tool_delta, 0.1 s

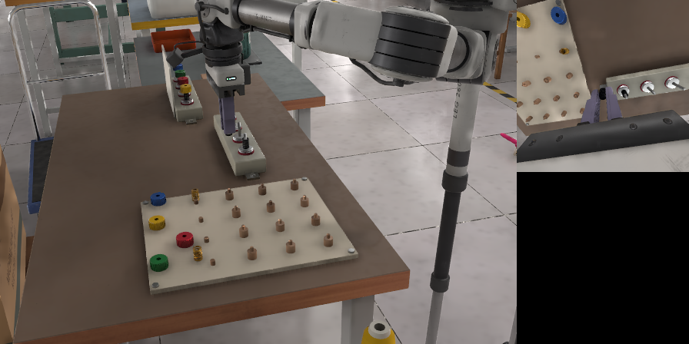R -75 421 1011, 0 100 0, -27 0 96, 12. Base. Camera 527, -2 46 89, 100 4 0

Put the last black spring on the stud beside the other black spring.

R480548499499499502496 B500500500
